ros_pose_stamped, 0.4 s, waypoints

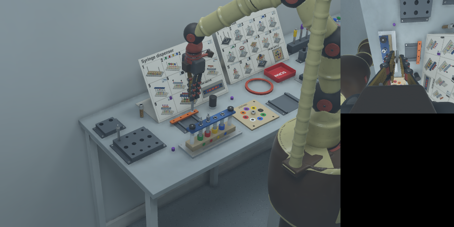R 466 294 238, 0 0 -100, 100 3 0, 13. Base. Camera -959 1381 1460, 66 -45 -59, -57 -82 -1
pose: {position: {x: 0.4663, y: 0.2939, z: 0.2378}, orientation: {x: -0.698, y: -0.716, z: -0.002, w: 0.001}}
gripper: {position: 0.0126}
base: {forward: 0.0000, left: 0.0000, turn_left: 0.000}

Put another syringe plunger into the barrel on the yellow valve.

pose: {position: {x: 0.4176, y: 0.2164, z: 0.2325}, orientation: {x: -0.697, y: -0.717, z: 0.004, w: 0.000}}
gripper: {position: 0.0000}
base: {forward: 0.0000, left: 0.0001, turn_left: 0.000}
